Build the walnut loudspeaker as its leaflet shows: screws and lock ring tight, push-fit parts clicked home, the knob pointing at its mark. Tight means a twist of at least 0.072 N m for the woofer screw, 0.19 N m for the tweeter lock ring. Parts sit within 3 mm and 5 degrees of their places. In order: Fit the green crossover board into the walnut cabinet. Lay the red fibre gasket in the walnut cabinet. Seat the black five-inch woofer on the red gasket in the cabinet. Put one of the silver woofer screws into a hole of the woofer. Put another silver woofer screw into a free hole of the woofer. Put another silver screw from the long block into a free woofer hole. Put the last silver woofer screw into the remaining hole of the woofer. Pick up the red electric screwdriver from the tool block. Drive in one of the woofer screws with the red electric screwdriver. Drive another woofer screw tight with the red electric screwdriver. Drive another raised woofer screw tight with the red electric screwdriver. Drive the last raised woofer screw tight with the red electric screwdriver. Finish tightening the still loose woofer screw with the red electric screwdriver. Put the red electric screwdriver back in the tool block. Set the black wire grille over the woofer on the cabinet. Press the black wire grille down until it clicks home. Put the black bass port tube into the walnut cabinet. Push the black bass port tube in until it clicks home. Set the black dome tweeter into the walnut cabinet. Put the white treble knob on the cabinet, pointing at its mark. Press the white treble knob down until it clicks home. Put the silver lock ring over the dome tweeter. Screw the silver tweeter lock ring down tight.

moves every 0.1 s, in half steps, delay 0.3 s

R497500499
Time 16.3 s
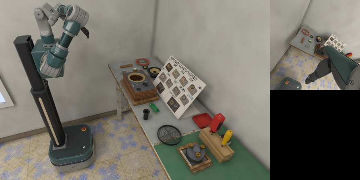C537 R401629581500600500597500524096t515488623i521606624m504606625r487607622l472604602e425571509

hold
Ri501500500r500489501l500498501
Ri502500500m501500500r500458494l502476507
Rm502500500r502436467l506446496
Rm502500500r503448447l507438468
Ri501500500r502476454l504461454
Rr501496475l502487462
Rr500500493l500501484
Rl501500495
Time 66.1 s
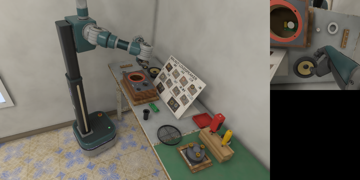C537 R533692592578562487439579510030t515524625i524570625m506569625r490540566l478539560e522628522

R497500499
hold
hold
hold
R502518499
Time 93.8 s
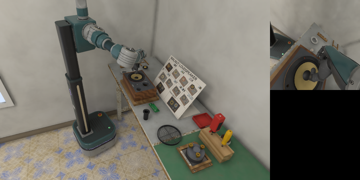C537 R507694560505599488463513592028t516517607i516576608m506543574r490540566l479539560e495614473

R494510496
R490504491
R490500491
R492498490
R492500490
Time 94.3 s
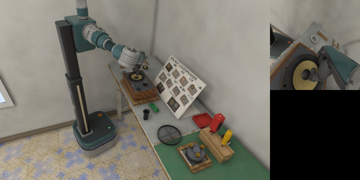C537 R509697561505599488463513592028t516517607i516576608m506543574r490540566l479539560e497615474

R492500488
R493500492
Ri500497499
R495496504i501496499
R494490508i501495499
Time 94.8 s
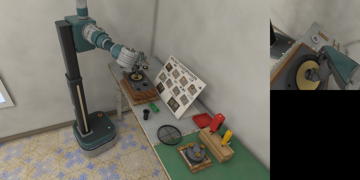C537 R508697558505599488463513592029t516517607i516579608m506543574r490540566l479539560e495614472

R496482512
R498478513i500499500
Ri499501500
R498494505
hold
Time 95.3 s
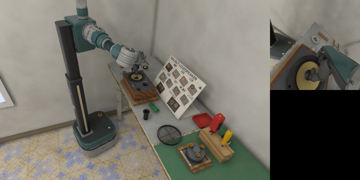C537 R507696559505599488463513592027t516517607i517575607m506543574r490540566l479539560e495614472

Ri500501500
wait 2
R503500484503500501500
R511500464508500504500
R517502441512500504500
R519504429515500505500
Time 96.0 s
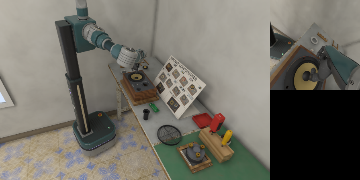C537 R507694560505599488463513592028t516517607i516576607m506543574r490540566l479539560e495614473

R522504424515500505500
R521504429513500506500
R518506443510500505500e473494484
R513510459508500504500
R507514478
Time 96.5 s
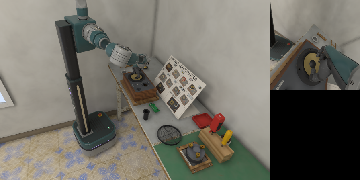C537 R512695546501600498463502593028t516517607i516576607m506543574r490540566l479539560e486608466

R501518491
R499512504
R503504509500500500500
R505500513
R505500513i500500501
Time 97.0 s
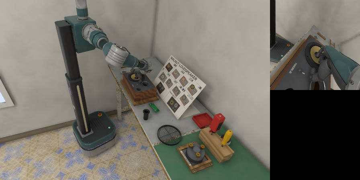C537 R515698537498600504463496593028t516517607i516576607m506543574r490540566l479539560e482607464

hold
hold
hold
Ri499501501
Rt499501499
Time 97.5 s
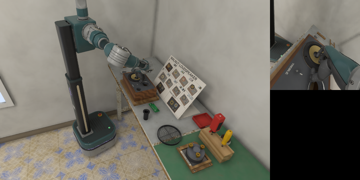C537 R516698539498600504463495593028t516517607i516576607m506543574r490540566l479539560e484608465

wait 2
R501494497i500498501
R501484497t500511498i501490497m500500499r500500499l500500499
R495474510497500499500t502521494i504480491m500500497r500500497l500500497
R485468531495500498500t503528489i505475486
R475468556490500495500t500494502i499505503m500500501r500500501l500500501
R467472575485500495500t499487505i497513507l500500502
R463474586483500493500i496517509
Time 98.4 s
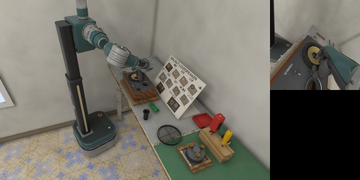C537 R516695540498600503463496593007t517531603i519562602m506543572r490540564l479539558e483607464

R473482561m500500501
hold
R496498501500500500500t500499500
hold
hold
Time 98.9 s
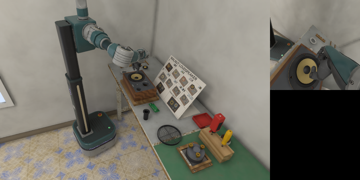C537 R510689556503600493463508593019t516523606i517571608m506543574r490540566l479539559e490610468

R497500503
hold
hold
hold
R495498521t501505500i501495500
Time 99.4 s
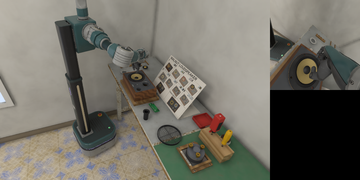C537 R510689555503600493463508593020t516522606i517572608m506543574r490540566l479539559e490610469

R492498543502500499500
R491498569504500501500i501495500
R489500582505500502500i500496500
R488500598t500501500i500497500
R487498607504500501500t500501500
R485498612504500501500t500501500
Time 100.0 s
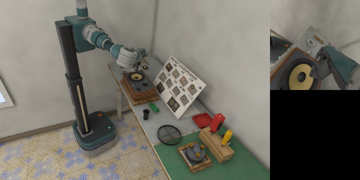C537 R509689565502600495463506593013t517527606i518566608m506543574r490540566l479539559e495613472

R485498612504500501500t500504498i501494497m500500499r500500499l500500499
R485498612504500501500t500501500i500499500m500500501r499500500l500500501e553532589
R484498610507500502500t500504499i500496499m500500499l501500500e546524588
R484500610507500502500t500500501i499503501m500500501r500500501l500500501
R486502609507500502500
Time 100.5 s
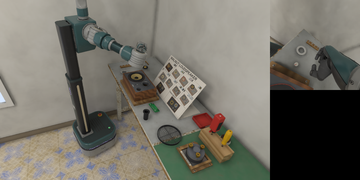C537 R506689592501600498463502593007t517530606i518562607m506543574r490540565l479539559e510624491

R486512609506500500500
R486526605506500500500
R486550592507500502500
R489568576507500502500
R490582555e492546554
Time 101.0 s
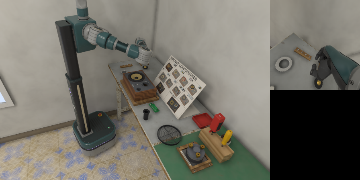C537 R503691620499600503462497593008t517531606i518564608m506543574r490540566l478539560e520631515

R493582539504500501500e489542540
R494572525504500501500e487536528
R496554518504500501500
R497530510
hold
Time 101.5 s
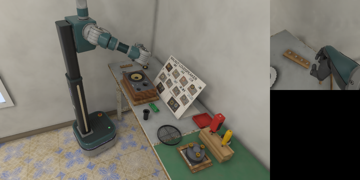C537 R501708636497600506462493592008t517531606i518564608m506543574r490540566l478539560e520642533

hold
hold
hold
hold
hold
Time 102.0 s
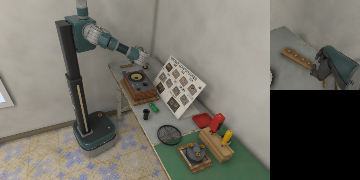C537 R501714638497600508462491592008t517531606i518564608m506543574r490540566l478539560e518646535

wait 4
R490506495
R482514492500498500500
R482518492
R488516496
R493516498
R496514499
R496510499
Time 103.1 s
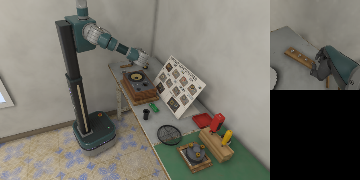C537 R499716637496600508461491592008t517531606i518564608m506543574r490540566l478539560e517647534

hold
hold
R498498501
hold
hold
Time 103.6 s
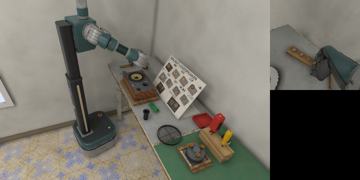C537 R498719637496600508461491592008t517531606i518564608m506543574r490540566l478539560e517649534

hold
R499498503
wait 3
Rt500505500i501495500
hold
hold
Ri500495500
Ri500495500
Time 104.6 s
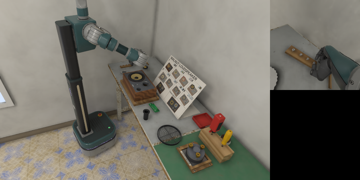C537 R499719637496600508461491592007t517531606i518563608m506543574r490540566l478539560e517649535

Rt500501500i500495500
Rt500502500i501495500
Rt500503500i501495500
Rt500500499i500498499l501500499
Rt501503497i501497497m500500497r500500497l501500497
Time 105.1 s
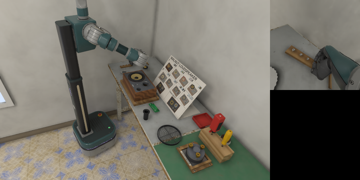C537 R499719637496600508461491592000t517536606i519555608m506543574r490540566l478539560e517649535

hold
Rt501506498i501495498m500500497r500500497
Rt500505498m500500497r500500497l500500497
Ri500495498m500500497r500500497
Rm500500497r500500497
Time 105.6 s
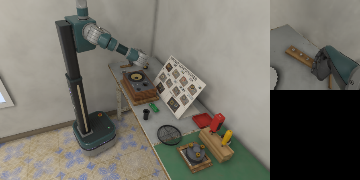C537 R499719637496600508461491592000t518535606i519554608m506543572r490540564l479539558e517649535

Rm500500497r500500497l501501498
R497492499
R497484499m500500497r500501498l500501498
R498476501
R497472499
